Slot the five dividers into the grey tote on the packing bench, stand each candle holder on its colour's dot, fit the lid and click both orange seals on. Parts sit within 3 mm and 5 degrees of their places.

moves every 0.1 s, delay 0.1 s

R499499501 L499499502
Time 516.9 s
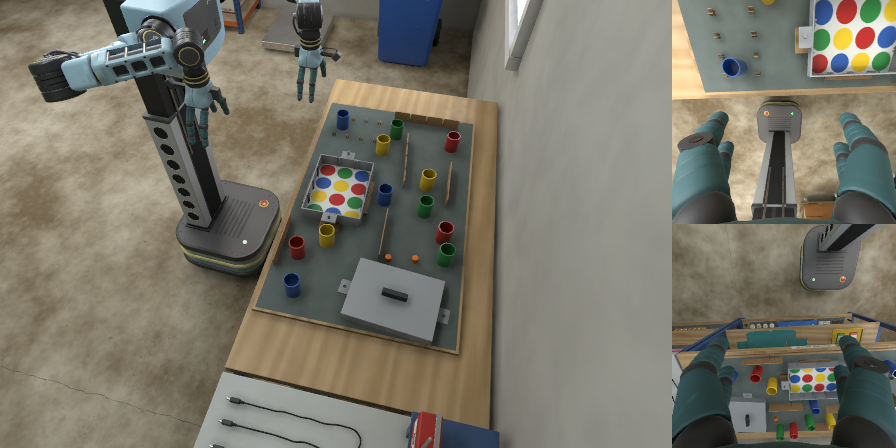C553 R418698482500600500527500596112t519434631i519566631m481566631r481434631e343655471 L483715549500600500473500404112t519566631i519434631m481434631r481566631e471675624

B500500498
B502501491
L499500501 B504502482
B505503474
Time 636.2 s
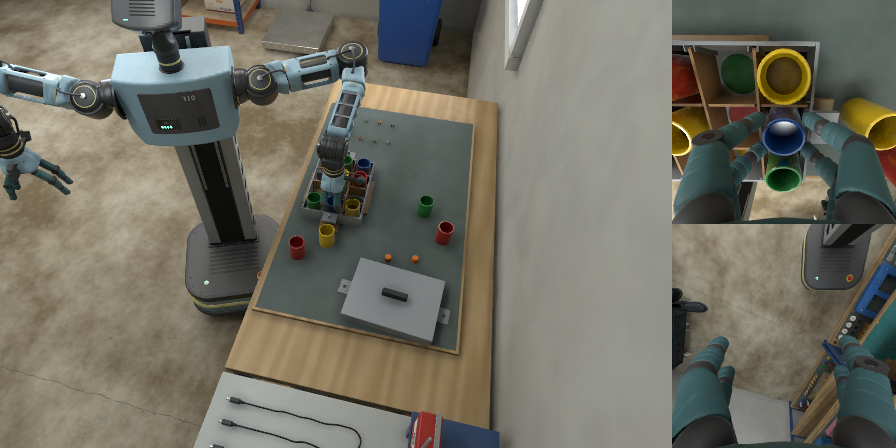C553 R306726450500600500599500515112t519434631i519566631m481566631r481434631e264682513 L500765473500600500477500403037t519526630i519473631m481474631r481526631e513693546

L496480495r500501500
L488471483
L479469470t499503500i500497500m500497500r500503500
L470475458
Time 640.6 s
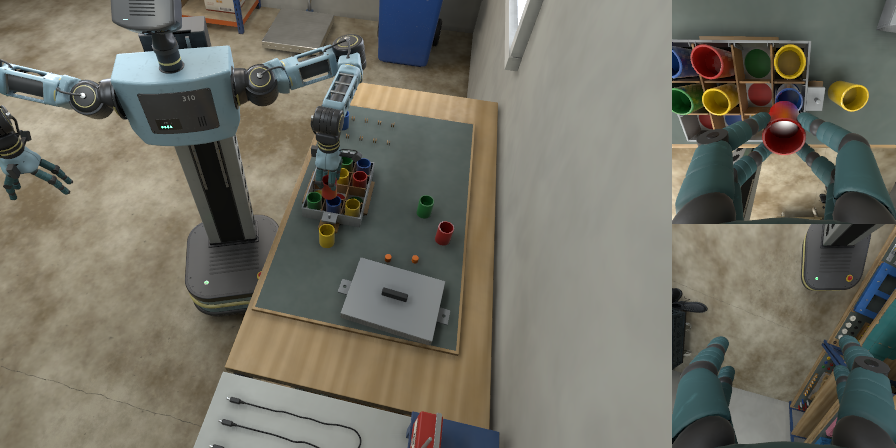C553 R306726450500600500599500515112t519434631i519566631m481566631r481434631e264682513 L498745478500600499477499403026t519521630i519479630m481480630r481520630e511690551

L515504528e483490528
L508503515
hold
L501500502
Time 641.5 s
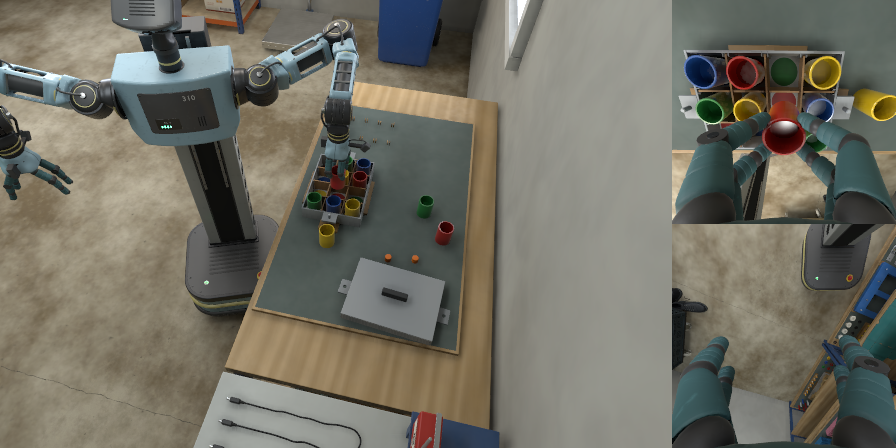C553 R306726450500600500599500515112t519434631i519566631m481566631r481434631e264682513 L503747487500600500477500403026t519521630i519479630m481480630r481520630e504686564

L500531501
L500536501
L500534501
L500528501
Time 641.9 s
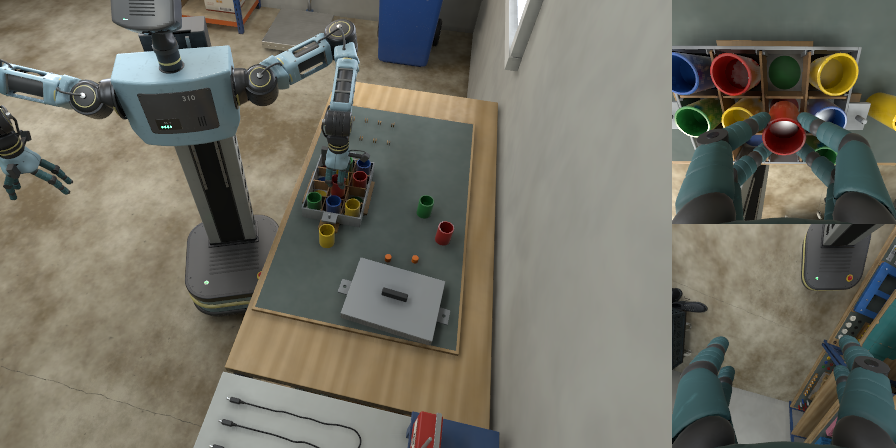C553 R306726450500600500599500515112t519434631i519566631m481566631r481434631e264682513 L503758487500600500477500403026t519521630i519479630m481480630r481520630e505686562

L499519501
L499511501t500494498i501511497m501511496r501489497
Lt500498499i500504499m500504499r500496499
L499500501t500501500i500499500m500499500r500501500
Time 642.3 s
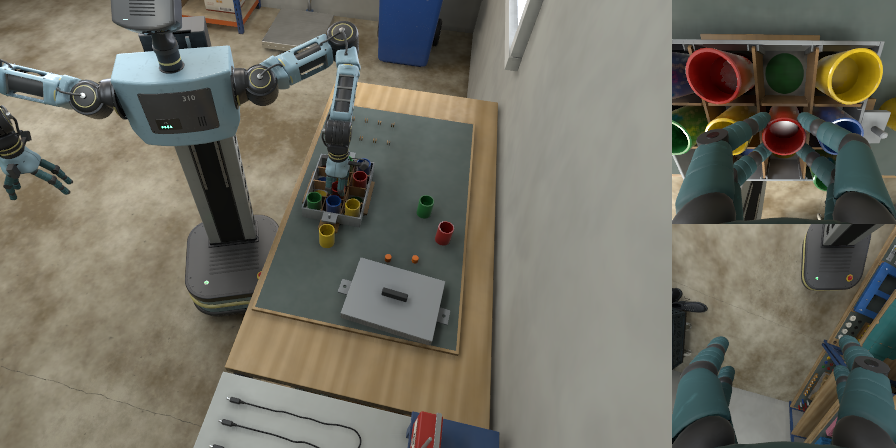C553 R306725450500600500599500515112t519434631i519566631m481566631r481434631e264682513 L503765487500600500477500403027t519521630i519479630m481480630r481521630e506686560

Lt500503500i500497500m500497500r500503500
L500499501t500503500i500496500m500496500r500503500
hold
Lr500502500
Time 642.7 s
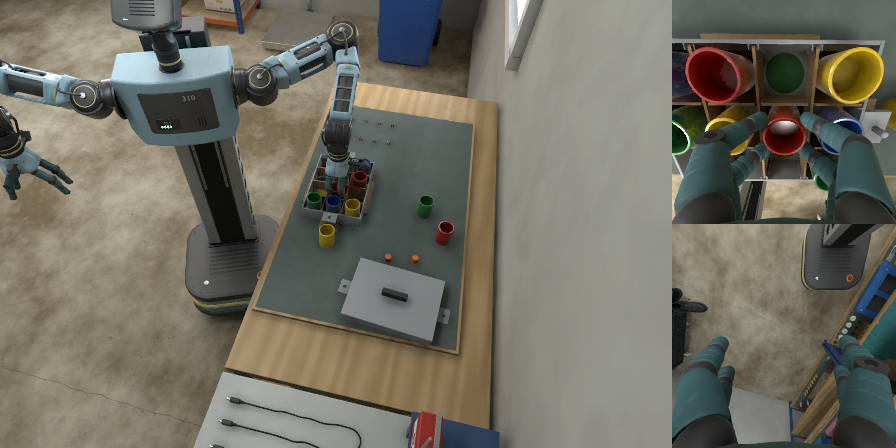C553 R306726450500600500599500515112t519434631i519566631m481566631r481434631e264682513 L503765487500600500477500403034t519525630i519475631m481476631r481524631e506686560

hold
L500498500m500498500r500502500
L501490500t500501501i500499500m500498500
L506482499t500502501m500498500r500502500
L523479497
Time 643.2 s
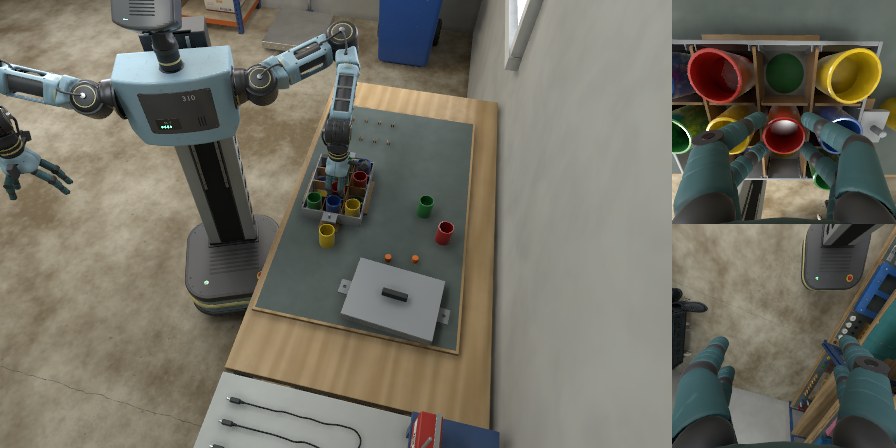C553 R306726450500600500599500515112t519434631i519566631m481566631r481434631e264682513 L503763487500600500477500403036t519526630i519474631m481474631r481526631e506686560

L541481493t500504500i500497500m500496500r500504500e504507495
L554487491
L560493489
L562497489
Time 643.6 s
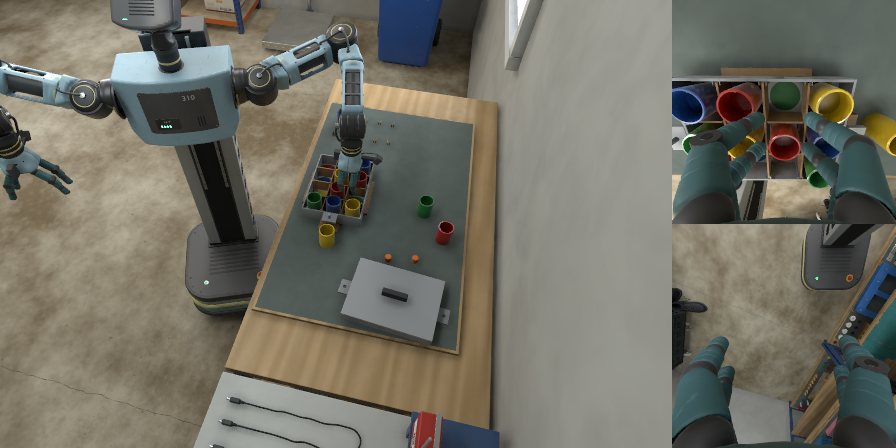C553 R306726450500600500599500515112t519434631i519566631m481566631r481434631e264682513 L515757485500600500477500403041t519529631i519472631m481471631r481529631e507687560

L562499489
L562500490
L562500490
L563500490
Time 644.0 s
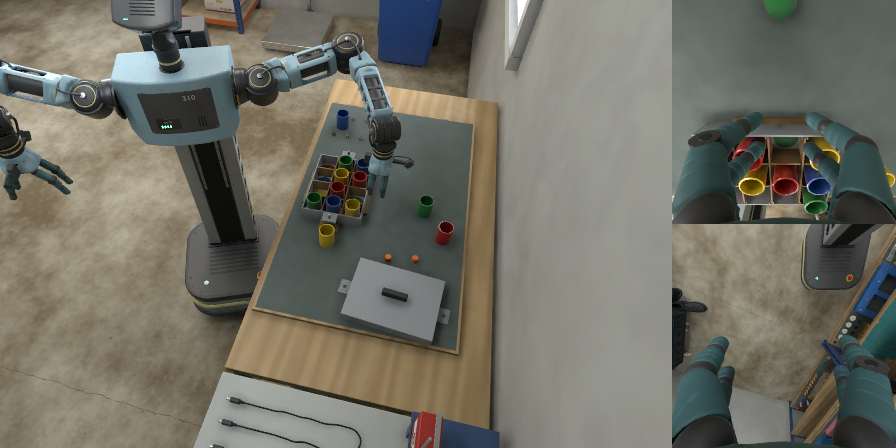C553 R306726450500600500599500515112t519434631i519566631m481566631r481434631e264682513 L536756481499600500477500403043t519530631i519471631m481470631r481530631e511691552

L563501490
L561502490
L557503490
L544505492
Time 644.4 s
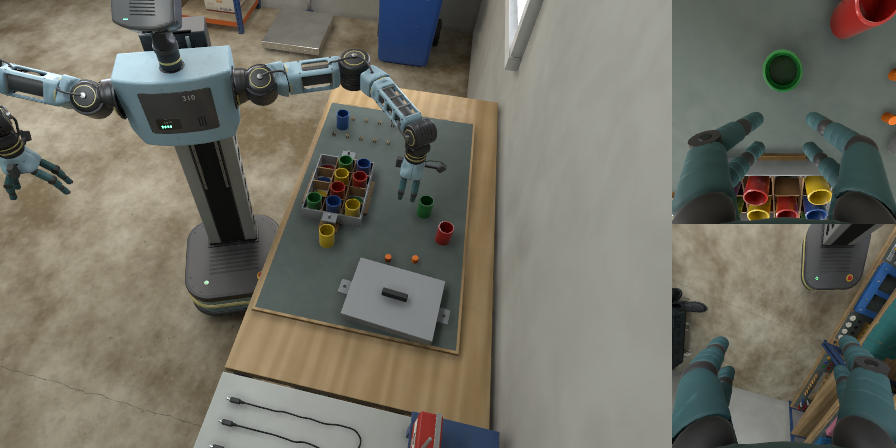C553 R306725450500600500599500515112t519434631i519566631m481566631r481434631e264682513 L559756477499600500477499403043t519530631i519471631m481470631r481530631e515697539

L531506495
L516504498
L507501500
hold
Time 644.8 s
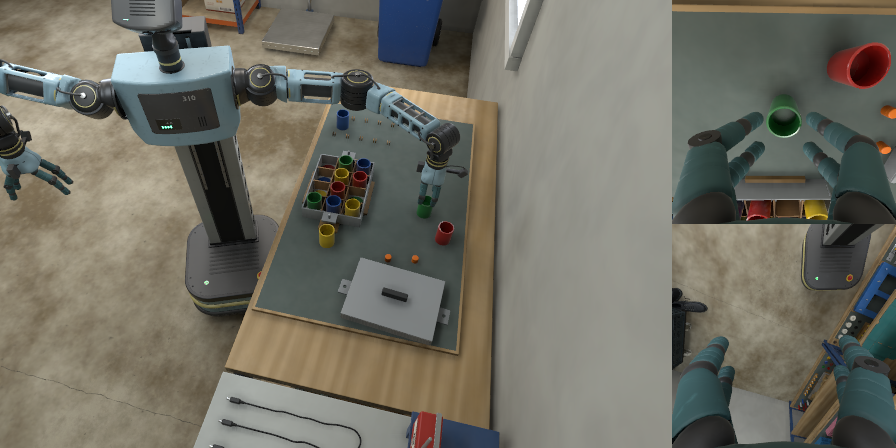C553 R306725450500600500599500515112t519434631i519566631m481566631r481434631e264682514 L572758474499600500477499403043t519530631i519471631m481470631r481530631e516704526

hold
hold
hold
hold
L499500501
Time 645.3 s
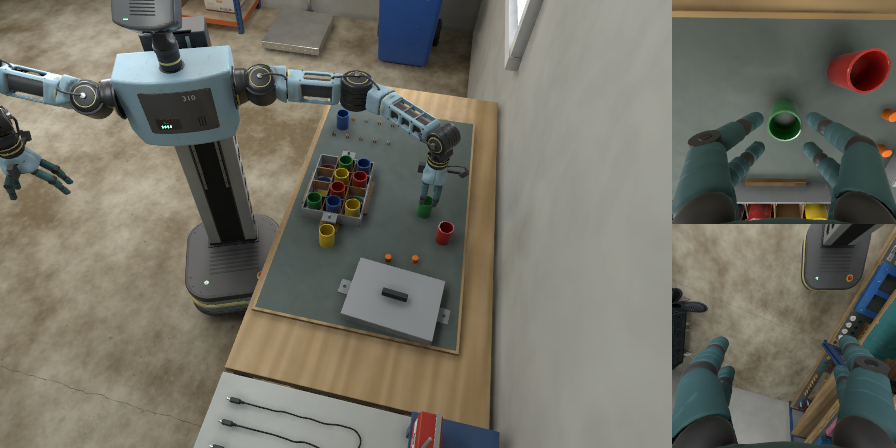C553 R306725450500600500599500515112t519434631i519566631m481566631r481434631e264682513 L572758474500600500477500403043t519530631i519471631m481470631r481530631e516704526

L498500501
hold
hold
hold
L498511500
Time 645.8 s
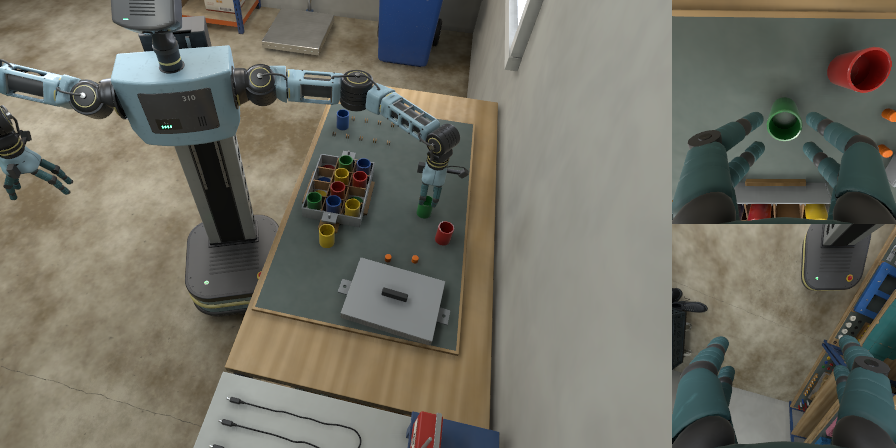C553 R306725450500600500599500515112t519434631i519566631m481566631r481434631e264682513 L572759474500600500477500403043t519530631i519471631m481470631r481530631e516704527

L497521500t500495500i500504500m500504500r500496500
L497521500
L498513501i500504500m500504500r500496500
L499505501500500500500t500496500i500504500m500504500r500496500
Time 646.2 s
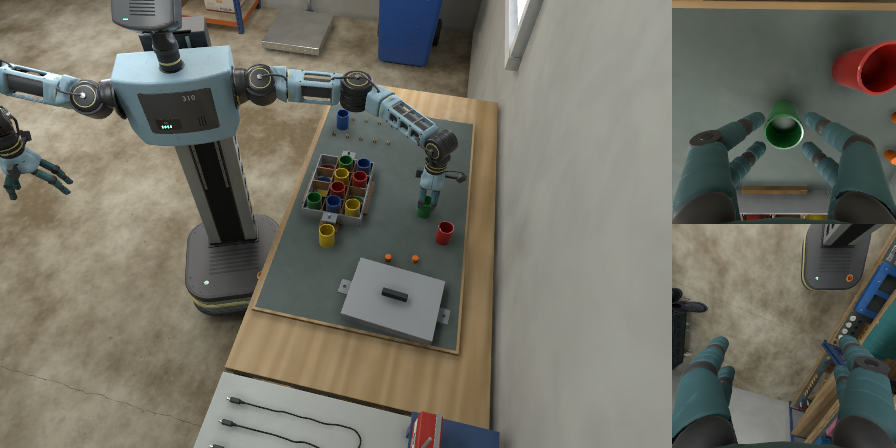C553 R306725450500600500599500515112t519434631i519566631m481566631r481434631e264682513 L571764474500600500477500403038t519527631i519473631m481472631r481528631e516704527

Lt500496500i500504500m500504500r500496500
Lt500496500i500504500m500504500r500496500
Lt500496500i500499500m500504500r500496500
Lt500501500m500504500r500496500
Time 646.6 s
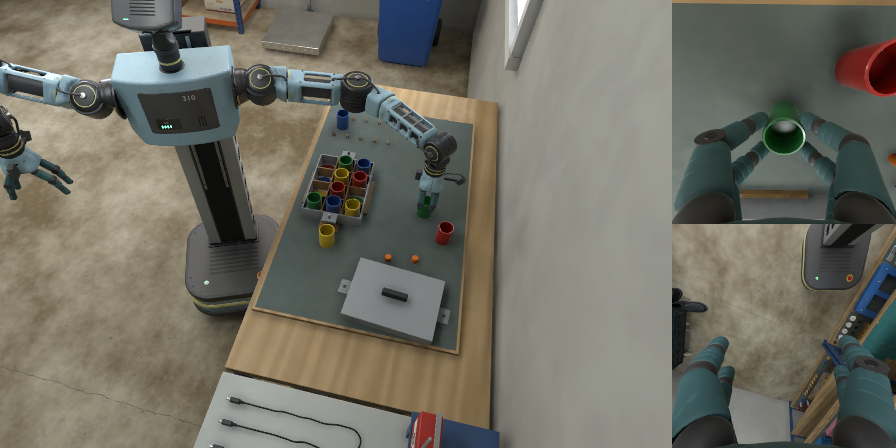C553 R306725450500600500599500515112t519434631i519566631m481566631r481434631e264682513 L571766474500600500477500403030t519523631i519476631m481477631r481523631e516705526

Lt499500500i500501500m500500501r500500501
Lt499496499i500508499m500506499r500494499
L499498501t500491498i500513497m500511497r500489497
L498489501m500511496
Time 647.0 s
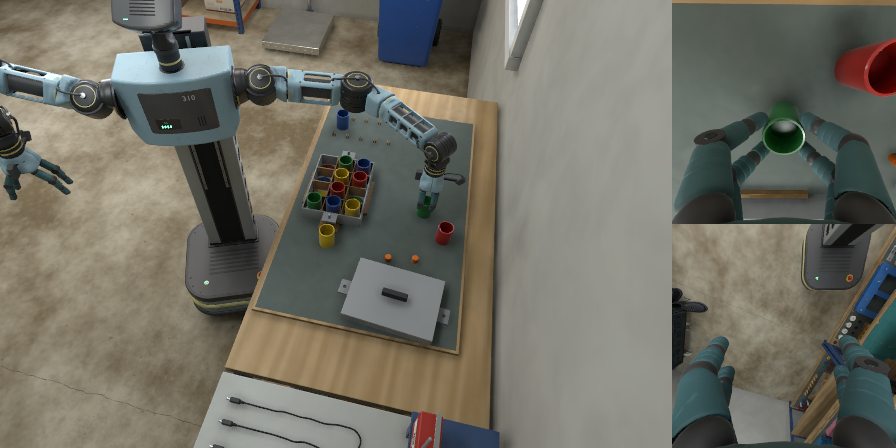C553 R306725450500600500599500515112t519434631i519566631m481566631r481434631e264682513 L571766474500600500477500403030t519523631i519477631m481478631r481522631e516705526

L495478501
L486464503m500510497
L474456505i500511497m500510497r500490497
L460458508t499492497i500513496m500512496r500488496
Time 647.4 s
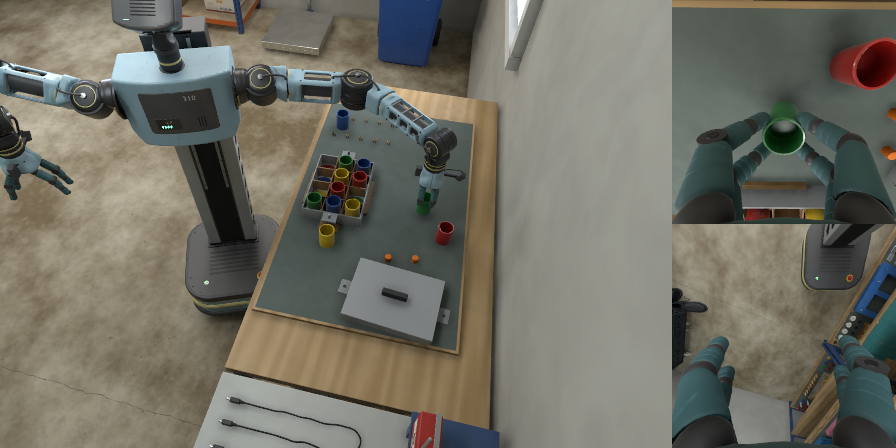C553 R306725450500600500599500515112t519434631i519566631m481566631r481434631e264682513 L570760474500600500477500403027t519521631i519478631m481479631r481521631e516703529

L449467510t499491497i500514495m500514495r500487495e495481540
L440479511t499490497i500515495r500486495
L436488512
L435495513
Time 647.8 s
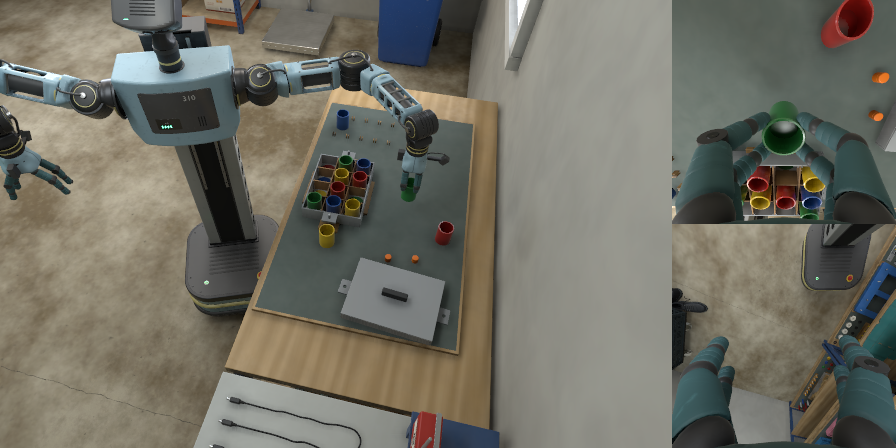C553 R306725450500600500599500515112t519434631i519566631m481566631r481434631e264682513 L551747477501600500477500403026t519520631i519478631m481479631r481520630e513694546

L435498513
L436499512
L440499511
L451499509
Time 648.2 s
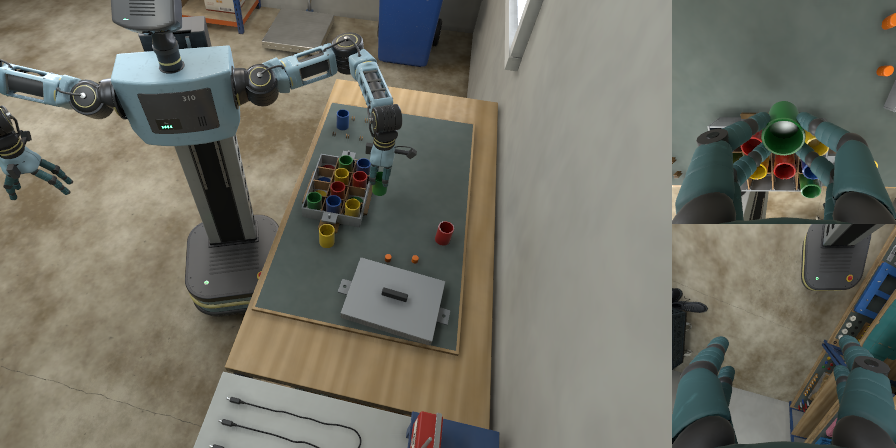C553 R306726450500600500599500515112t519434631i519566631m481566631r481434631e264682513 L532746481501600500477500403026t519520631i519478631m481479631r481520630e510690555

L464500507
L479500504e497500506
Le499502503
hold
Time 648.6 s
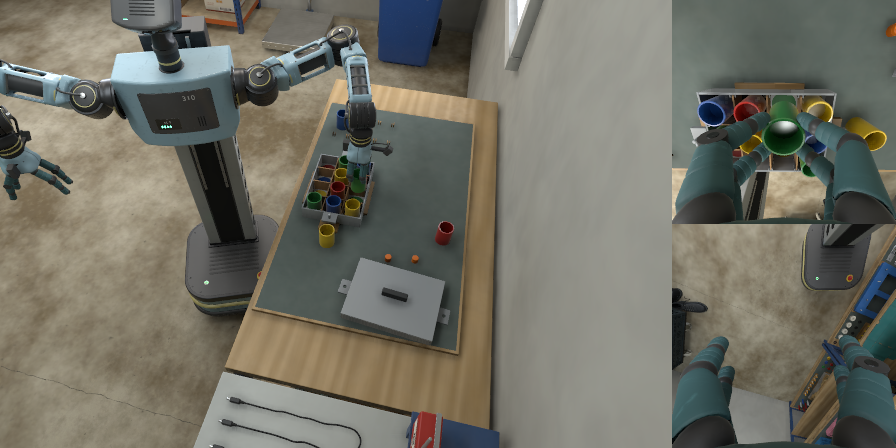C553 R306726450500600500599500515112t519434631i519566631m481566631r481434631e264682513 L518746484501600500477500403026t519520631i519478631m481479631r481520630e507688559

hold
hold
L500509501
L500520501
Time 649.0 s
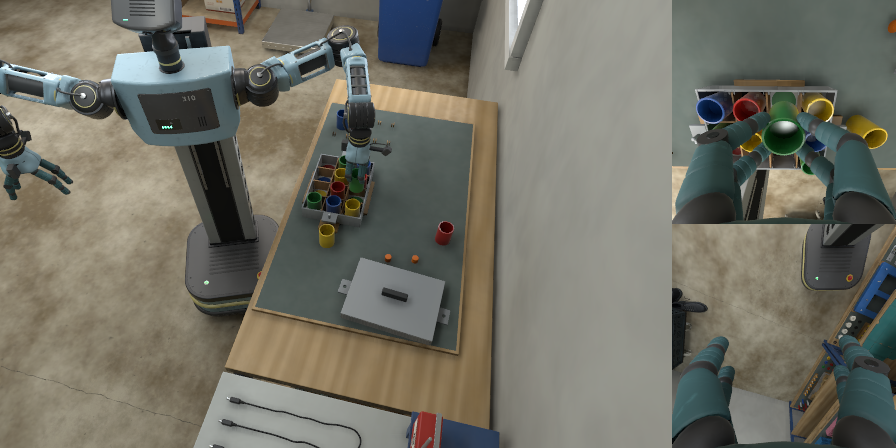C553 R306725450500600500599500515112t519434631i519566631m481566631r481434631e264682513 L517746484500600500477500403026t519520631i519478631m481479631r481520630e507689559

L500532501
L500537501
L499534501
L499528501
